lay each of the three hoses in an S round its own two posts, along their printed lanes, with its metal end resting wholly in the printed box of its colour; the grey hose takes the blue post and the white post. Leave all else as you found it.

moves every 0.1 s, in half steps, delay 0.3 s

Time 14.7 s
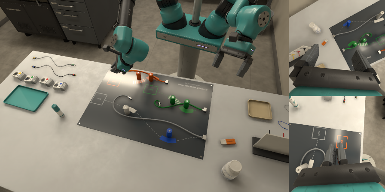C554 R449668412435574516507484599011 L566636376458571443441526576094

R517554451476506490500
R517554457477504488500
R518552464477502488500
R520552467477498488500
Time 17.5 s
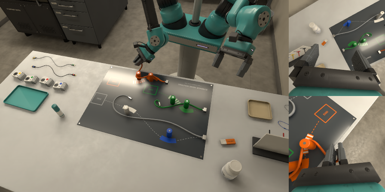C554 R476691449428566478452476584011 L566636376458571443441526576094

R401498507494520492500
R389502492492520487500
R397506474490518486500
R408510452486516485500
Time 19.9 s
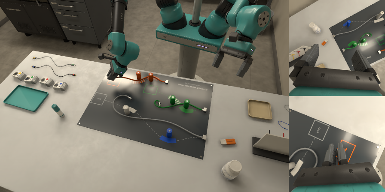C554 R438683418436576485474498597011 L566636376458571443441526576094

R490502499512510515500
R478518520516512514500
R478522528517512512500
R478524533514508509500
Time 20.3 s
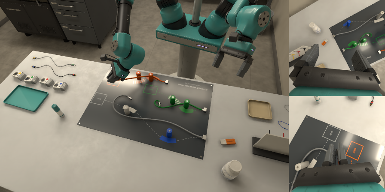C554 R439678410429569490477490597011 L566636376458571443441526576094

R481522532510504508500
R487514521
R496504507502502501500
R497500501
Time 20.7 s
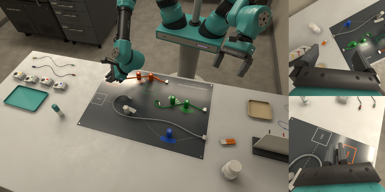C554 R435683417424564502484478596011 L566636376458571443441526576094

hold
R494502504
R490508524504498501500
R487516551508496501500
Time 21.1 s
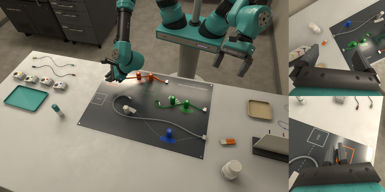C554 R435684418424564504485477596011 L566636376458571443441526576094

R494522574514492496500
R506526589517490493500
R526526591517486493500
R545522587515484492500
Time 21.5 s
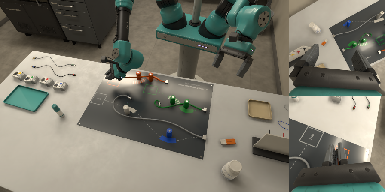C554 R434687427424565505482472594011 L566636376458571443441526576094

R563520576515480492500
R578516562515478494500
R592508541511474498500
R601502519508472501500
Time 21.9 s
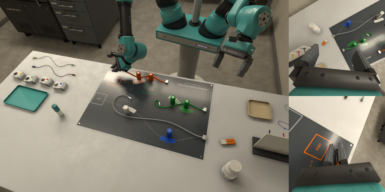C554 R443692445427568503469462587011 L566636376458571443441526576094

R606500493504472501500
R602498473499474502500
R583496467497480501500
R551496473496488501500
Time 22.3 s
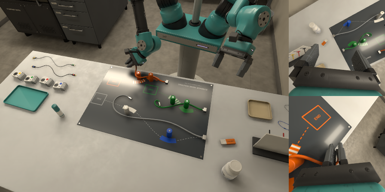C554 R465693450427568492452458577011 L566636376458571443441526576094

R483494501494506498500
R424492525495520496500
R392494525494528494500
R391494512490532492500
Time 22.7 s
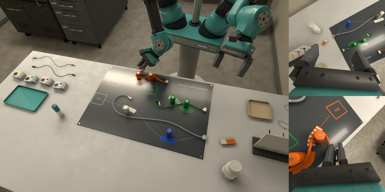C554 R474692445427567485447460575011 L566636376458571443441526576094

R395496492485534493500
R401498473481532494500
R412502454480530496500
R432504439479526499500
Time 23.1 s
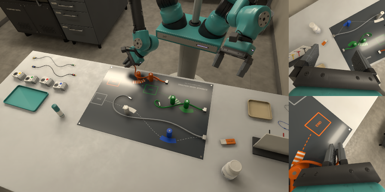C554 R451691448429570496464468588011 L566636376458571443441526576094

R450506422478524503500
R466506413475522504500
R487508407477518505500
R504508406478516508500
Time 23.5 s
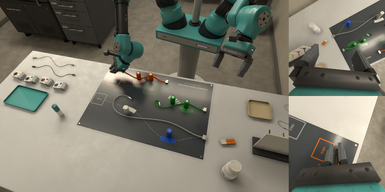C554 R435691435430571501484484597011 L566636376458571443441526576094

R517508411478512508500
R525508420479508506500
R523506451484508503500
R513506486492508499500
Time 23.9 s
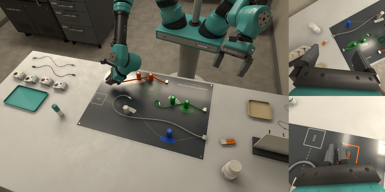C554 R434693415427569498497500600011 L566636376458571443441526576094

R497504533500510494500
R486500571506512489500
R487500582509508486500
R497504571510504484500
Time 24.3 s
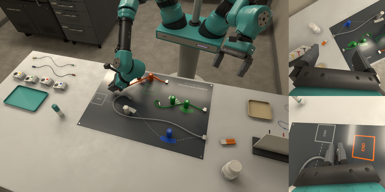C554 R437694412428570499504506600011 L566636376458571443441526576094

R502512551505500485500
R504518533500498487500
R503518516499496491500
R502514507498496493500
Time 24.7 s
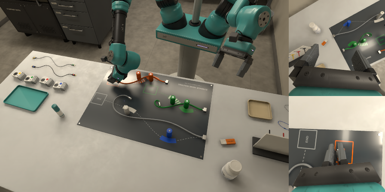C554 R435695427436577505508500600011 L566636376458571443441526576094

hold
R502502501499498497500
hold
hold
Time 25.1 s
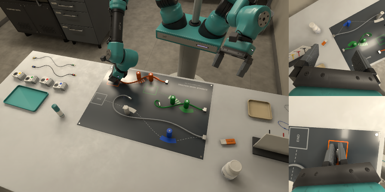C554 R436698429440580503506501600011 L566636376458571443441526576094

hold
hold
R500500500500500500521
hold
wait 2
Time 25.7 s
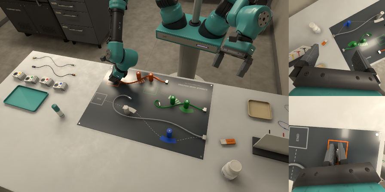C554 R436698429441581502506502600014 L566636376458571443441526576094

R500498500
R500486500
R500470500500500500533
R504448499
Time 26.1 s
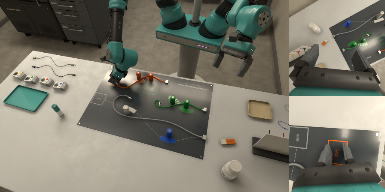C554 R436698429441581502506502600032 L566636376458571443441526576094

R506432500
R508432501
R508440501
R507460498
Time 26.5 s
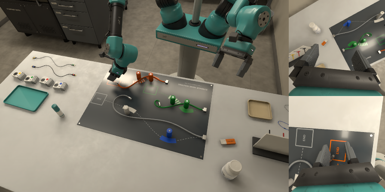C554 R437688429441580502505502600052 L566636376458571443441526576094

R503478499
R500492500
hold
hold
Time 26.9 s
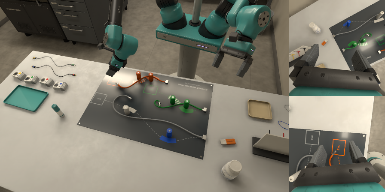C554 R438678429441581502505502600065 L566636376458571443441526576094

hold
R503508499500508500467
R504518495500516500500
R504526493500522500500
R504532493501528498500
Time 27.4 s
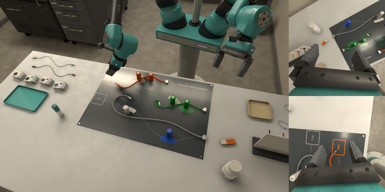C554 R438678429441581503507502600065 L566636376458571443441526576094

R504534493501530498500
R503534492502530501500
R505532491502532501500
R505534491501532498500
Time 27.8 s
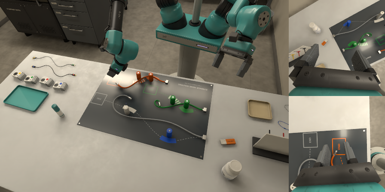C554 R439684428443581514525501597032 L566636376458571443441526576094

R505532491501530498500
R505532491500528500500
R504528495500520500500
R501522498500510500500
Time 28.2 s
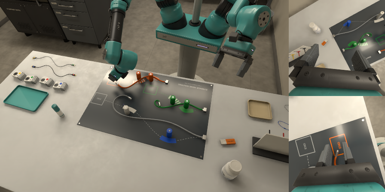C554 R440691426449581527547500588032 L566636376458571443441526576094

R501516498500504500500
R500510500
R500506500
R500504500
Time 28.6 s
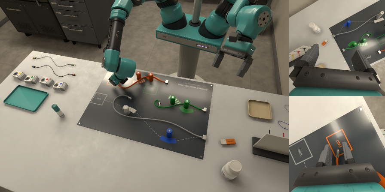C554 R441697425453581534558500581032 L566636376458571443441526576094

R500502500500500500468
hold
hold
hold
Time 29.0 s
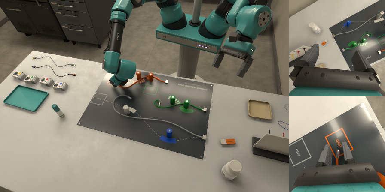C554 R441698425453581534559500581032 L566636376458571443441526576094

hold
hold
hold
hold
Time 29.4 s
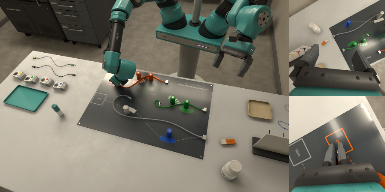C554 R441698425453581534559500581010 L566636376458571443441526576094

R501486498501500503500
R500470494501500504500
R500456475496498507500
R498450457490494511500
R495458452487490513500
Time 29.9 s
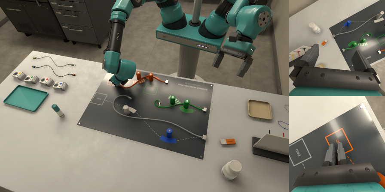C554 R441696425452581534559500581010 L566636376458571443441526576094

R488472466489488513500
R476490515501488509500
R466506564513490504500
R467514590516490501500
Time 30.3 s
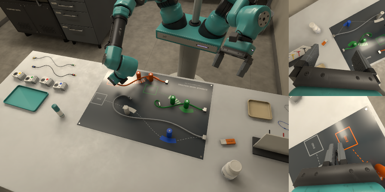C554 R440687416444579526554511584010 L566636376458571443441526576094

R482514597516486501500
R503510598515480499500
R521506594514476496500
R537504584512474496500
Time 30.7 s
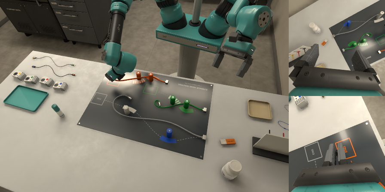C554 R434688430439575527546505589010 L566636376458571443441526576094

R550502572509470497500
R561502558509466497500
R568502542510466495500
R571504528508466496500
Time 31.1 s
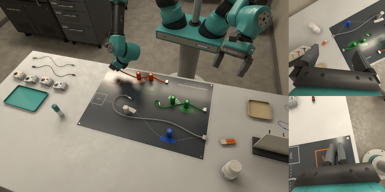C554 R440690449435573521527496596010 L566636376458571443441526576094

R575504517507466498500
R569504502507468498500
R562504491506470500500
R549508479504474501500
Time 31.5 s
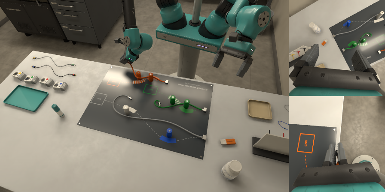C554 R455690457433574508501490600010 L566636376458571443441526576094

R538510469501478503500
R529512465501482503500
R522510472501484503500
R501500496505490504500
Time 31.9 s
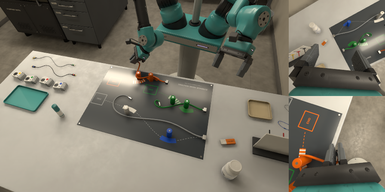C554 R467691454432573496480487597010 L566636376458571443441526576094

R482490521508496503500
R478490526506498502500
R486494516506496502500
R493498508
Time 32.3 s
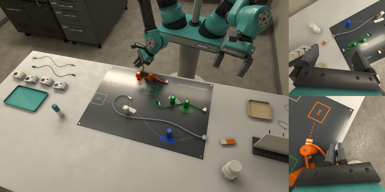C554 R470692451431572492471483594010 L566636376458571443441526576094

hold
hold
R506502494498496499500
R511504485499490497500
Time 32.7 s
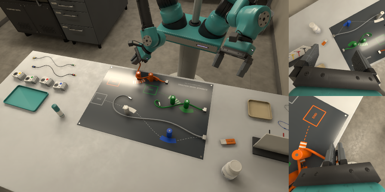C554 R467691454430571492470481593010 L566636376458571443441526576094

R517508474497488497500
R518508470495488496500
R506500489496492499500
R489492513499496502500
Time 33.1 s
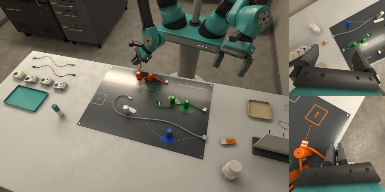C554 R468692452431572488465482592010 L566636376458571443441526576094

R483490524503498503500
R485490520503498503500
R489496496501494504500
R491502476499490504500
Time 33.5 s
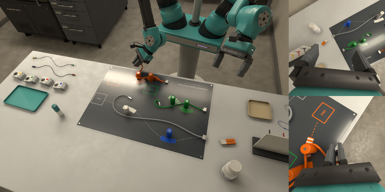C554 R469691451432572484461483590010 L566636376458571443441526576094

R486502480497494503500
R477496494497500503500
R465492511497506501500
R461490523496510499500
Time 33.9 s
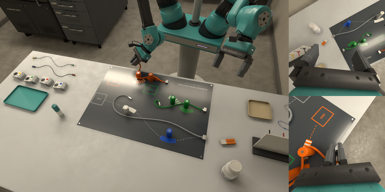C554 R466691449431570480457482588010 L566636376458571443441526576094

R484496511497506497500
R513504494497498495500
R530506481496494492500
R530510479494494492500
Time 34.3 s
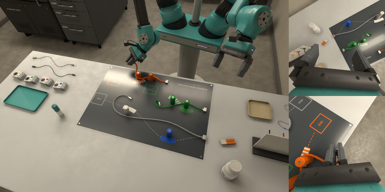C554 R459689452430569482461485591010 L566636376458571443441526576094

R503514499497502491500
R470518519499512489500
R450514523497518491500
R441508512494522494500
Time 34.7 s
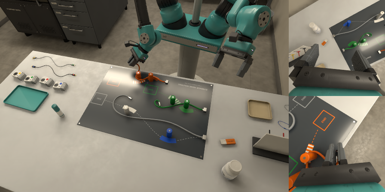C554 R464691449434572478458490590010 L566636376458571443441526576094

R424500489491524497500
R411494464487524502500
R417492438486524504500
R435492423487520506500
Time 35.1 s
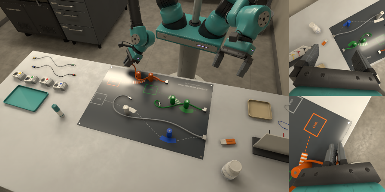C554 R452694452436575485471495596010 L566636376458571443441526576094

R456492411489518507500
R473494404490518505500
R493494403491514503500
R510494400491510503500
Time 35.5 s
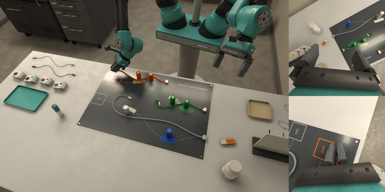C554 R435692438432572489488504599010 L566636376458571443441526576094

R526494403489508501500
R531496420492506499500
R510502491503510497500
R485512558517516493500
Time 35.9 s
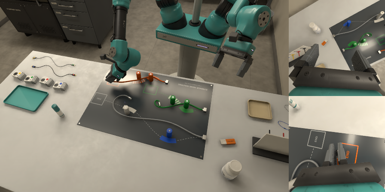C554 R435691416430571492499511599010 L566636376458571443441526576094

R479514582518516491500
R490518575515512492500
R497522554511506493500 L500500500
R499524534506500494500
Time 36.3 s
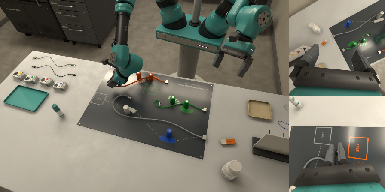C554 R435692418432573502508506600010 L566636376458571443441526576094

R501520517501498496500
R499514508497498497500
R501508504
hold
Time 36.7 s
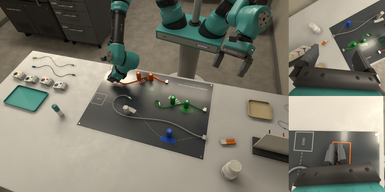C554 R435696428436576508511499599010 L566636376458571443441526576094

R500500500
hold
R500500500500500500522
hold
